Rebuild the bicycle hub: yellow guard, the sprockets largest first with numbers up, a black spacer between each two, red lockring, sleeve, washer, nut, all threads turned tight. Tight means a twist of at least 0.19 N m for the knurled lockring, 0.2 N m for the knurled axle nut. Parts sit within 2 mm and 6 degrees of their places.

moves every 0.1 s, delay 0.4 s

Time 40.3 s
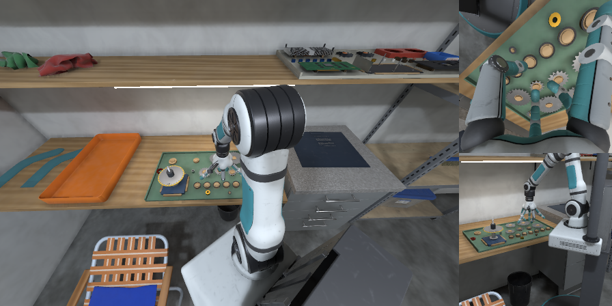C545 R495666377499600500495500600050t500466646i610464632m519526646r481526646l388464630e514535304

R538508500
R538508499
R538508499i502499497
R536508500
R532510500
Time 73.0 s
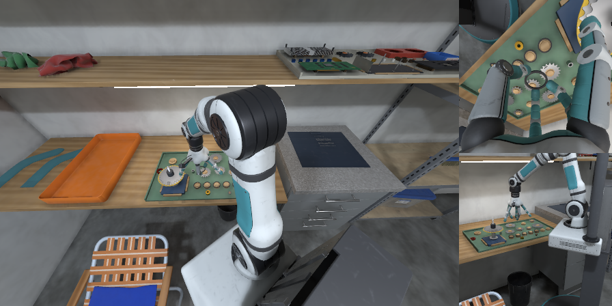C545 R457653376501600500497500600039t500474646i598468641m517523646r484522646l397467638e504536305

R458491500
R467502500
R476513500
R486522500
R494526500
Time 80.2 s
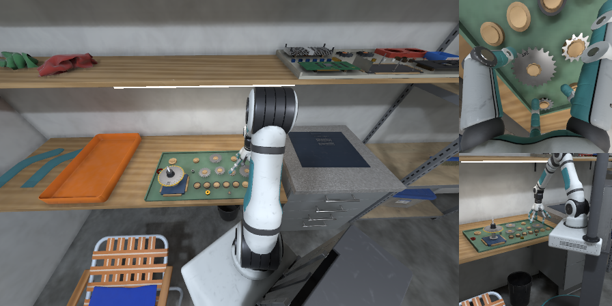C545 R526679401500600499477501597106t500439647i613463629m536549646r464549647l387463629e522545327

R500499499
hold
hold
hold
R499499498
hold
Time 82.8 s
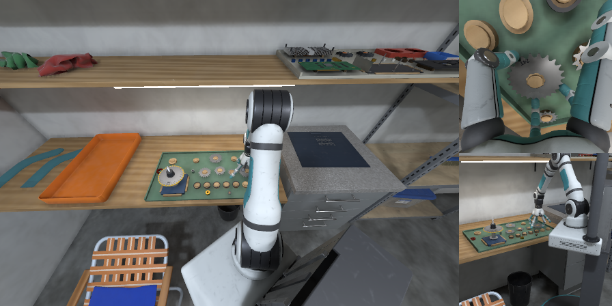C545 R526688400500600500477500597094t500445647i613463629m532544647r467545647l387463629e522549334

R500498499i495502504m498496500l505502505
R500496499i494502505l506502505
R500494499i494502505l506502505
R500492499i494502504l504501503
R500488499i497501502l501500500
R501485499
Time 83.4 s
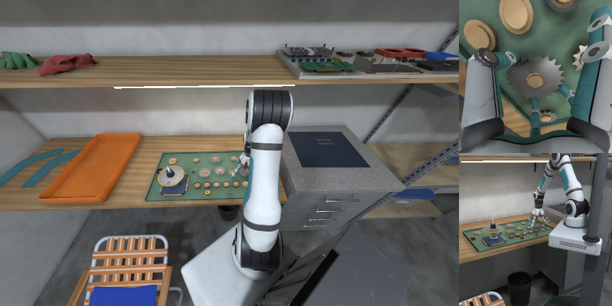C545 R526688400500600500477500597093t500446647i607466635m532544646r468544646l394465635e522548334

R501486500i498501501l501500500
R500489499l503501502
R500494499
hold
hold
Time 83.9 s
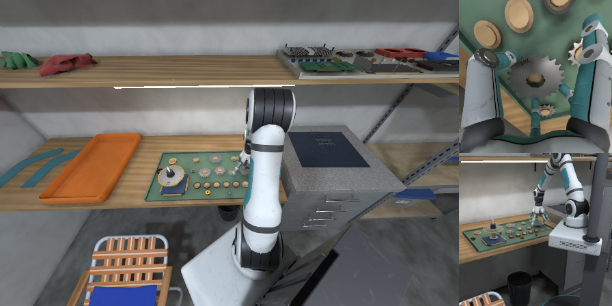C545 R526683400500600500477500597093t500446647i601468639m532544646r468544646l399467638e522546331

hold
R498493499
R494487498
R483481495
R470479492
R460479490
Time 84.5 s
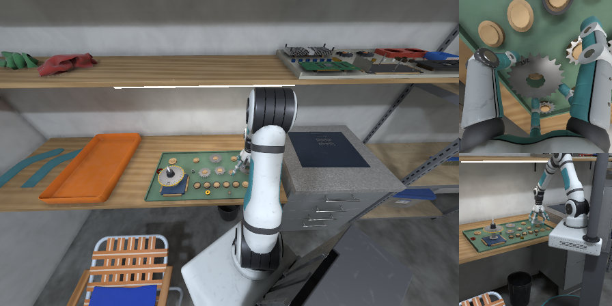C545 R526681400500600500477500597093t500446647i598469640m532544646r468544646l402468640e522545328

R454481489
R451482489
R451483488
R452483488
R452483488
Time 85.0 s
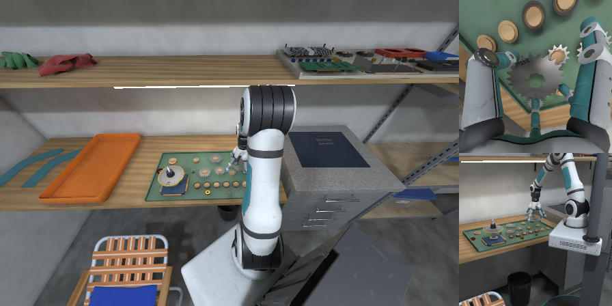C545 R514672398500600500477500597093t500446647i598469640m532544646r468544646l402468640e518541322

R452482489500499501500
R452483489
R452483489
R452483489
R452483489
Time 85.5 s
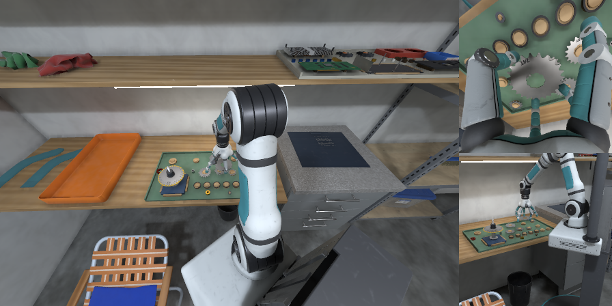C545 R486662391501600500477500597093t500446647i598469640m532544647r468544646l402468640e509538313

R452483489
R452483489
R452483489
R452484489
R453485489
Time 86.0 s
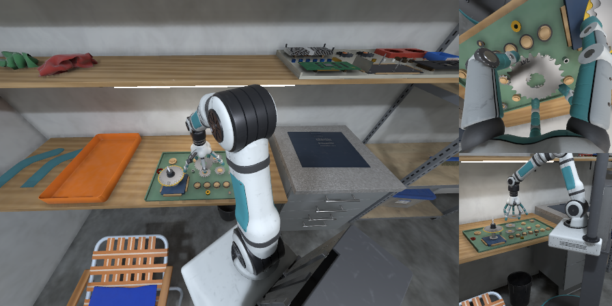C545 R462654386501600500476500597093t500446647i598469640m532544647r468544646l402468640e504538310

R457488489
R462494491
R471505493
R480516495
R489524497
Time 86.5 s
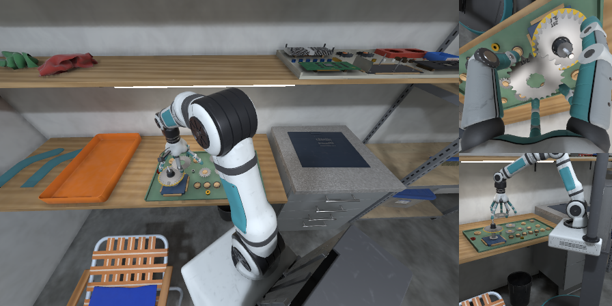C545 R433645379501600500476500597093t500446647i598469640m532544647r468544646l402468640e494541310

R495526499
R499520499
R501512499
R502504500
R502501500
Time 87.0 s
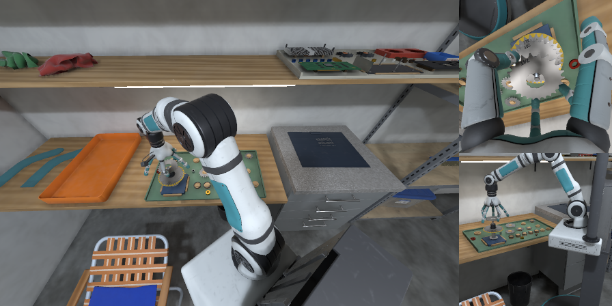C545 R421653376501600500476500597093t500446647i598469640m532544647r468544646l402468640e487545314

hold
hold
hold
hold
R502498500
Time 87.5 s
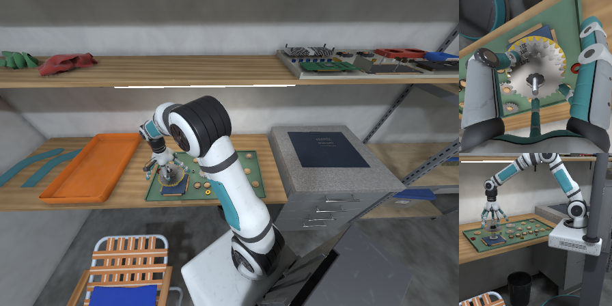C545 R420658376500600500476500597093t500446647i598469640m532544647r468544646l402468640e486546315

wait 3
R502500501
R502502501
R502502500
R501501500
R501501500
hold
hold
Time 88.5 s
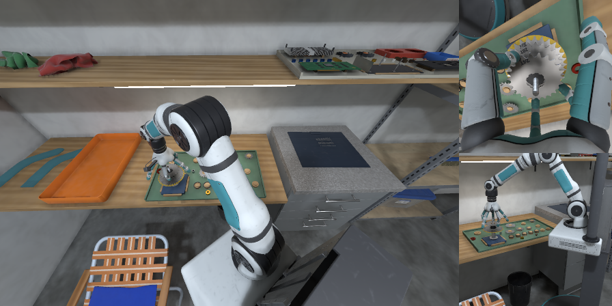C545 R421659376500600500476500597093t500446647i598469640m532544647r468544646l402468640e485546315

R502500500
hold
R501501500
R501504500
R501508500
R502509500i499500500m496497499r502497500l501501500
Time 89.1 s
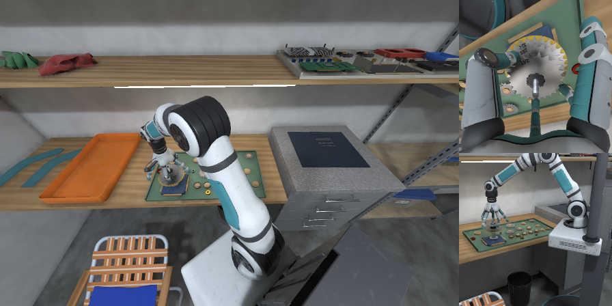C545 R421659377500600500476500597093t500446647i598469640m532544647r468544646l402468640e485546316

R502508499t500504500m497498500l501500500
R502504499t500501500i500499500m499499500r500499500l499500500
R501501500t500499500i501500500m501500500r500501500l499499500
R501500500m501500500
Rt500499500m501501500r500501500
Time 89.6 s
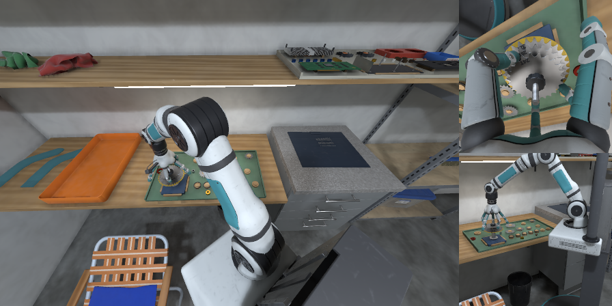C545 R421663377500600500476500597093t500445647i597469641m532544646r468544646l403468641e484547317

Rt500499500m501501500r499501500
Rt500497500m502503500r498503500
Rt500493500i505498497m504506500r495507500l495499497
Rt500494500i509497493r494508500l491497493
Ri511496492r496505500l491498493
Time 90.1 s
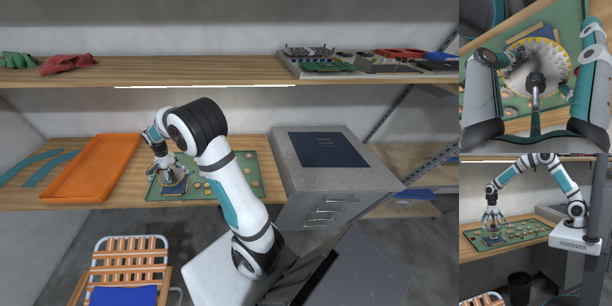C545 R421664377500600500476500597095t500444647i598469640m533544646r468545646l402467641e484547317

Ri509497493r499501500l495499496
Ri506498495
Ri503499497
Rl496499497
Ri503499497l496499497
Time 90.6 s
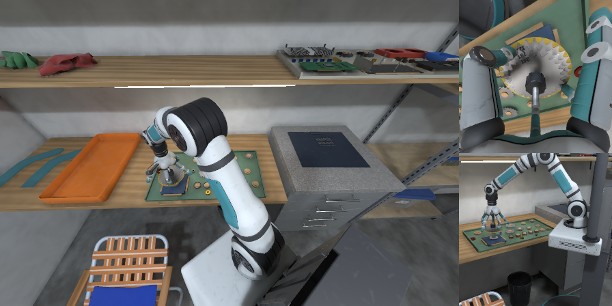C545 R421664377500600500476500597110t500438647i610465632m537550647r462552646l396466637e484547317

Rl496499496
Rl496498496
R502498500t500501500i502499498m499498500r501498500
R502492500t500505500m497496500r503495500
R503485500t500508500m495493500r505493500
R508475499500501500500t500511500m493491500r507491500
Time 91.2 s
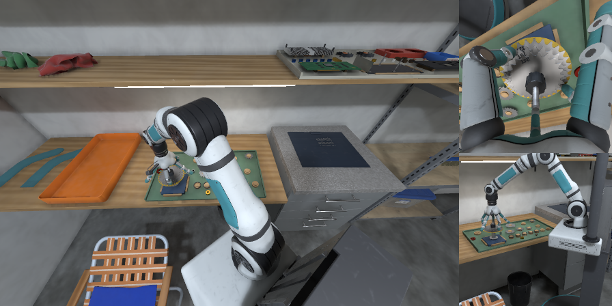C545 R421664377500600500476500597110t500437647i611464631m537550646r463551646l391465633e484547317

R516469499500502500500t500511500m493490500r507491500
R530478500500502500500t500511500m493490500r507490500
R543492500500502500500t500511500m493491500r507490500
R551505499499502500500t500511500m493491500r507491500
R554512499499502500500t500511500m493491500r507491500
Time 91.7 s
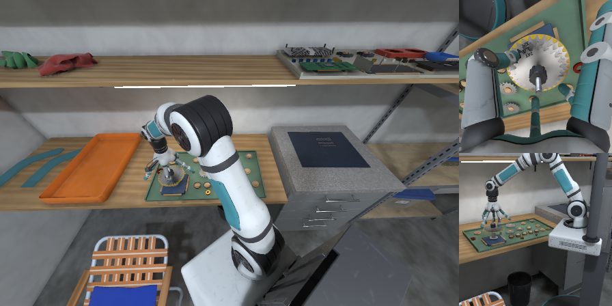C545 R423657376500600500477500597091t500447647i612464630m531543647r468544646l389464631e486545315

R554515499500502499500t500504499m498497499r502498499
R554515499t500513495i498500501m493490496r507490496l500501500
R555515499500502500500t500502500i501500499m499498500r501499500l498500498
R555515499500502500500t500501501m499499501r501498501
R554515499500502499500t500502500i503499498m499498500r501498500l497499497
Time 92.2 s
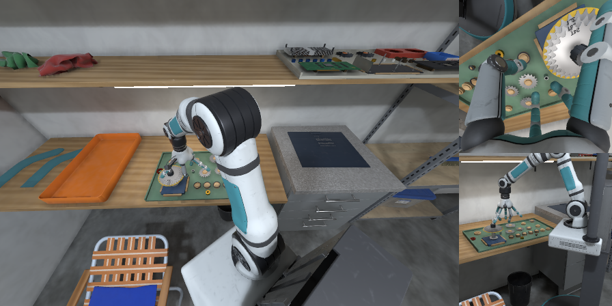C545 R447657376499600500480500598057t500464647i612464630m521530647r478530646l389464631e498539309

R554515499500502499500t500515494i499500500m492489495r508489496l500499500
R554515499t500499501i502499498m500501501r500500501l496499496
R554515499501502499500l496499496
R553515499501502499500
R550516499500502499500l498499498
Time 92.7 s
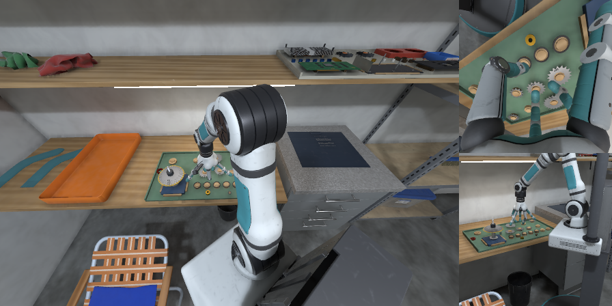C545 R475665376500600499484500599046t500470645i611464631m518525646r481526645l391465633e508536307

R541518499500502499500m501501500
R530518499500502499500
R517515500l496499496
R508511500500501500500
R502506500
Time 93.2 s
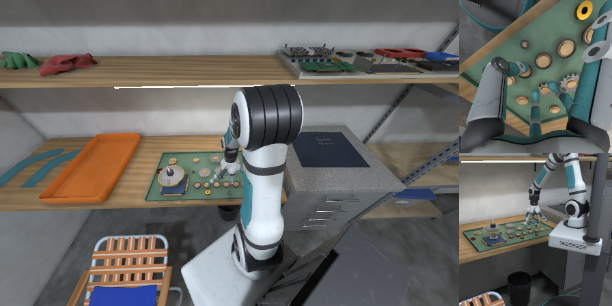C545 R502674376500600500487500599049t500468647i613463629m519527647r481526647l390465632e514536308

hold
hold
hold
hold
hold
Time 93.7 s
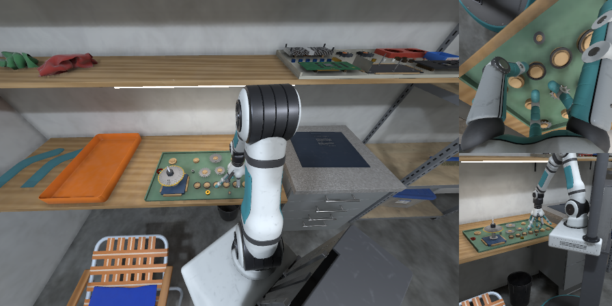C545 R509680376500600499489501599050t500467647i613463629m519527647r481527647l390465632e516538313

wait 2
R500504499
R500508499
R500513499
R500516500
R500513500
R501508499
R501503499
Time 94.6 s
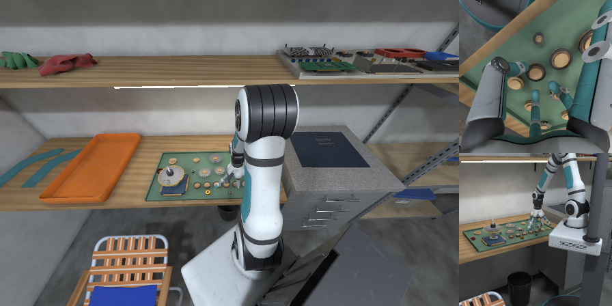C545 R509683376500600500489500599050t500467647i613463629m519527647r481527647l390465632e515539316

hold
hold
Rt500504500m498497500r502497500l497499497
Rt500505500m496494500r504494500
Rt500505500m494492500r503496500
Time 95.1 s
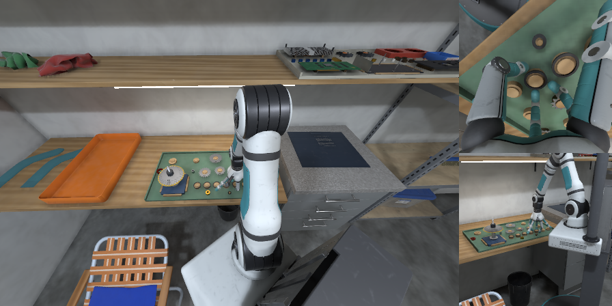C545 R509688376500600500489500599050t500467647i613463629m519527647r481527647l390465632e515541320

Rt500505500m497496500r503496500
Rt500501500m500500499r504495500
Rt500504498i499500501m499497498r502497498l498499498
Rt500505497i496501503m497496498r503497498l501500501
Rt500505498i495502505m497497499r501499498l503501502
Rr501498499l503501502
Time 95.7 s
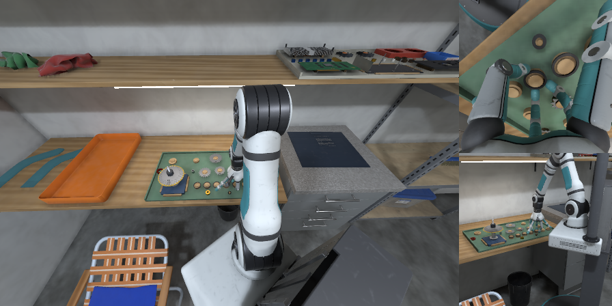C545 R509688376500600500489500599040t500472647i613463629m516522647r483522647l390464631e515540320

R500497500t500504499i495502504m498497499l502501502
R500495500t500503499i497501502l505501504
R500494499
R501491499i497501502l502500501
R501487500i496501503l500501500
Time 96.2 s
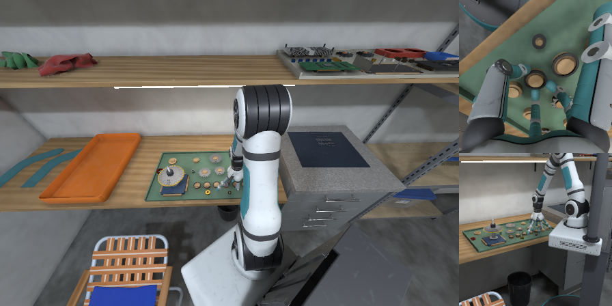C545 R509688376500600500489500599039t500472647i609465633m516523647r484522647l393465634e515541320

R501486500l500501500
R500488499l502501501
R500492499
hold
hold
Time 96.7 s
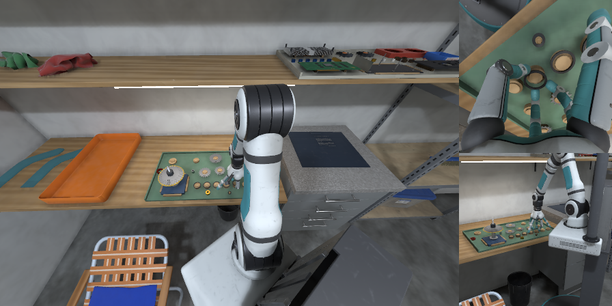C545 R509684376500600500489500599039t500472647i604466637m516523647r484522647l396466637e515539316

R501499500
hold
R499496500
R497491500
R489484500
R476479499
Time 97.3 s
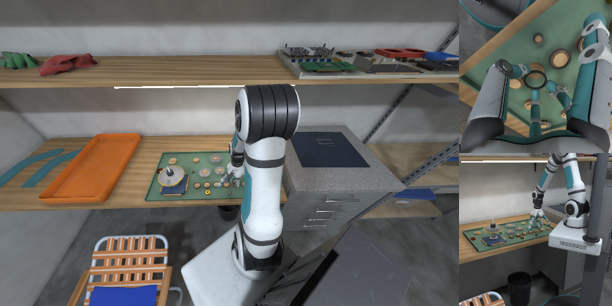C545 R508680376500600500489500599039t500472647i601467638m516523647r484522647l398467638e516538313

R464476500
R456477500
R452479500500500500500t500504498m499496498r503497498l501500501
R450479501i499501501m498495498l502500501
R450479501t500505498i498501501l503501502
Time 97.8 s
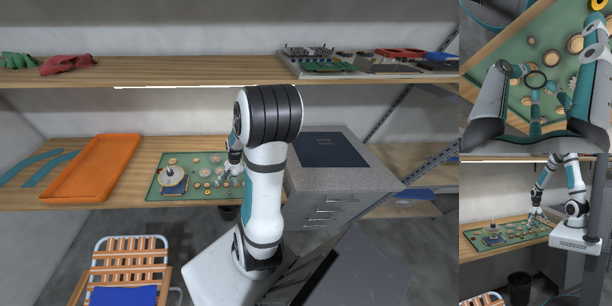C545 R501673376500600500489500599039t500472647i601467638m516523647r484522647l398467638e514536307

R451480500i497501502
R451480500r501498499l502501502
R451479500
R451479500
R452480500
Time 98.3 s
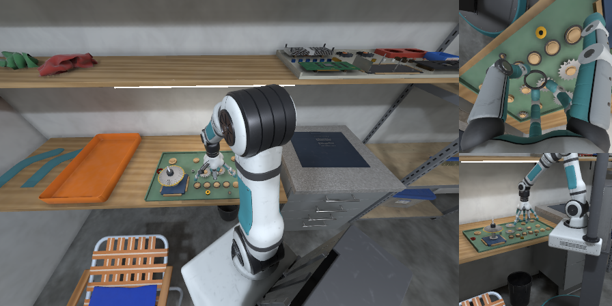C545 R477663376501600500489500599039t500472647i601467639m516522647r485522646l400467639e510535304

R452480501
R451480501
R452483500
R456487500
R463496500
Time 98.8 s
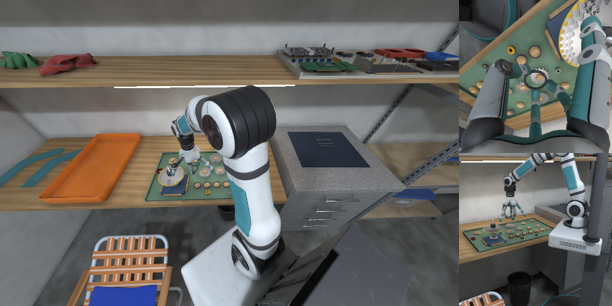C545 R451652376501600500489500599039t500472647i598468640m516522647r484522646l402468641e502537306

R472508500
R482519500
R491525500
R497524500
R500517500
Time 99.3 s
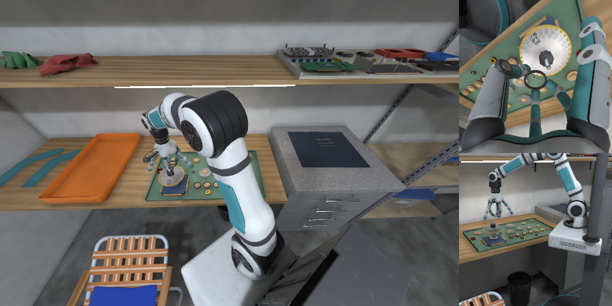C545 R425646376501600500489500599039t500472647i598468640m516522647r484522646l402468641e490543312

R501509500i499500500m497497498
hold
hold
hold
hold
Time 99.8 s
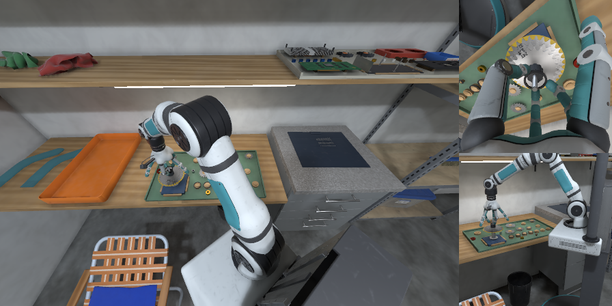C545 R420656376501600500489500599039t500472647i598468640m516522647r484522646l402468641e486546315

hold
R502499500t500504499i501500500m498497499r501498500l499500499
Ri502499499l498499499
Ri503499498l498499498
Rl498499498
hold
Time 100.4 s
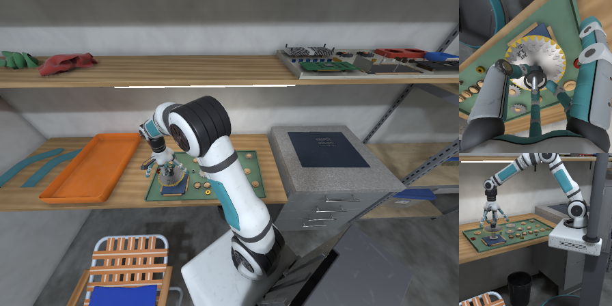C545 R420657377500600500489500599039t500473647i597468640m516522646r484522646l402468641e485546315

hold
R502500499
R502501499
R502502499
R501502499
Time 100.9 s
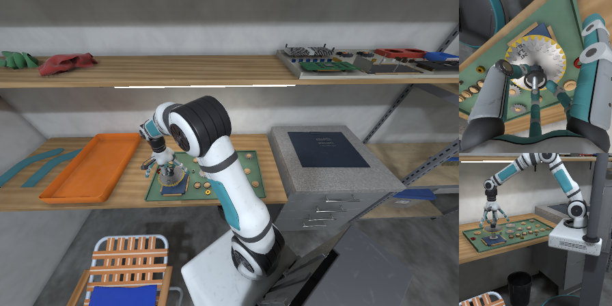C545 R420657377500600500489500599039t500473647i601467639m516523647r483522647l399467639e486546315

R501502500
R501502500
R502505500
R502508500
R502508500
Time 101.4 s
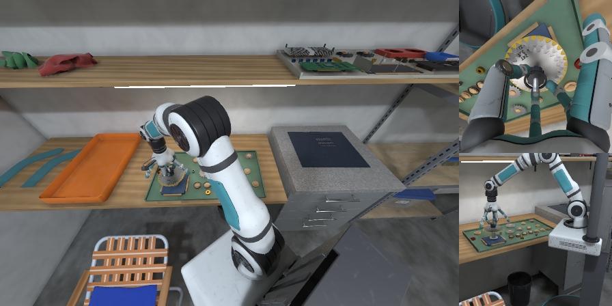C545 R420658376500600500489500599039t500473647i601467638m516523647r483522647l399467638e485546315

R501506500t500503498i501500500m499497499
R501503499t500501500i501500500m500499500r501499500
R502501499t500499500i499500500m500501500r500501500
R502501499i499500500m500501500r499501500
Rt500499500m501501500r499501500
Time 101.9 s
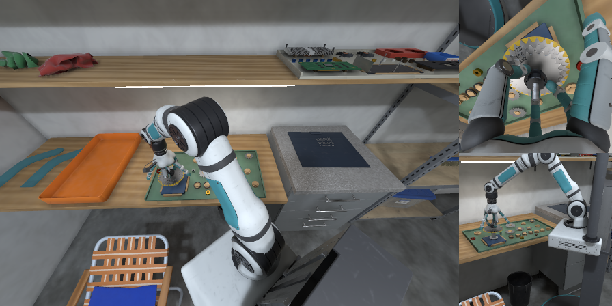C545 R421662376500600500489500599039t500473647i601467638m516523647r484522647l399467638e484547317

Rt500498500m501501500r498502500
Rt500496500m502503500r497503500
Rt500492500i504499498m505506500r495506500l496499497
Rt500492500i507498495m505507500r495507500l492497494
Rt500493500i508497494m505507500l492497494
Ri507498494m504505500r497505500l492497494
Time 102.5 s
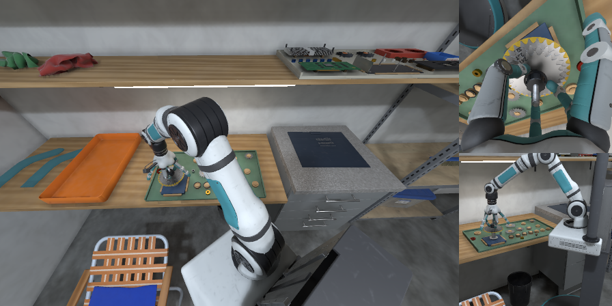C545 R421663376500600500489500599042t500471647i601467638m517524646r483524646l399467638e484547317

Rt500499501i506498495m502501501r499502501l494498495
Rt500502500i503499497m499499500r501499500l497499498
R501500500t500504499i497501503m498496500r502497500l502501502
Ri494502505l505502504
R502499500t500503499l505502504
